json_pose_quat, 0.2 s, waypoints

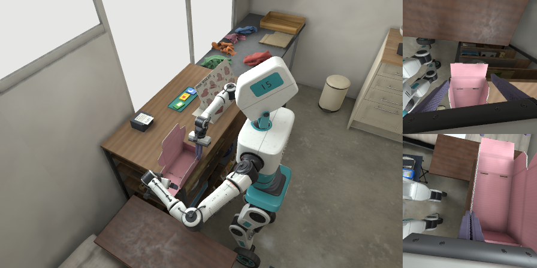R 411 48 904, 1 24 -97, 100 -2 0, 3. L 483 312 921, 8 -44 -89, 98 17 0, 127. Base. Camera -132 949 2232, 34 -60 -73, -89 -45 -4
{"right": {"position": [0.411, 0.048, 0.904], "rotation": [0.084, -0.709, -0.695, -0.088], "gripper": 0.003}, "left": {"position": [0.483, 0.312, 0.921], "rotation": [0.177, 0.626, 0.745, -0.146], "gripper": 0.127}, "base": [0.000, 0.000, 0.000]}

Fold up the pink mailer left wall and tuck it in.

{"right": {"position": [0.419, 0.045, 0.903], "rotation": [0.085, -0.709, -0.694, -0.087], "gripper": 0.000}, "left": {"position": [0.473, 0.307, 0.896], "rotation": [0.165, 0.624, 0.750, -0.141]}}
